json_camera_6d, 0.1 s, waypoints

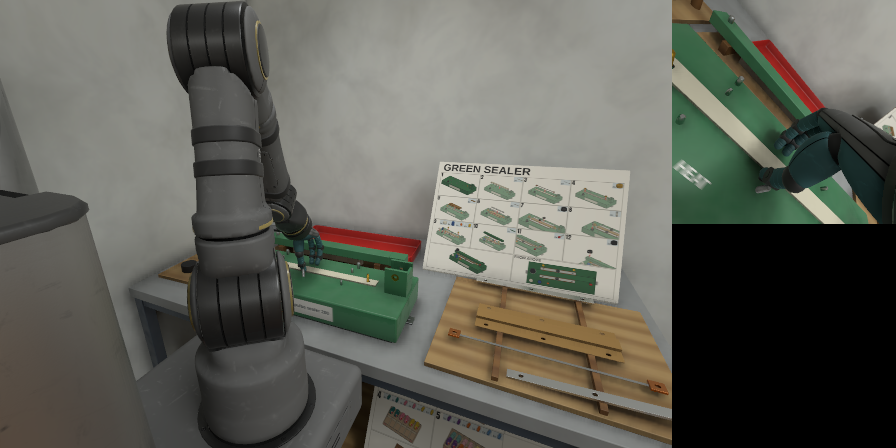R -62 93 797, 6 93 36, 45 -35 82, 28, tips 15 18 105, 18 58 105, 4 59 105. Base. Camera 437, -3 -94 -34
{"arm": {"position": [-0.062, 0.093, 0.797], "rotation": [-0.891, -0.112, 0.439, 0.449, -0.346, 0.823], "gripper": 0.028, "thumb": [0.015, 0.018, 0.105], "index": [0.018, 0.058, 0.105], "middle": [0.004, 0.059, 0.105]}, "base": [0.000, 0.000, 0.000]}

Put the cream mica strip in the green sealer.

{"arm": {"position": [-0.064, 0.073, 0.789], "rotation": [-0.892, -0.121, 0.435, 0.448, -0.350, 0.822], "gripper": 0.034, "thumb": [0.014, 0.011, 0.105], "index": [0.018, 0.058, 0.105], "middle": [0.004, 0.060, 0.105]}, "base": [0.000, 0.000, 0.000]}
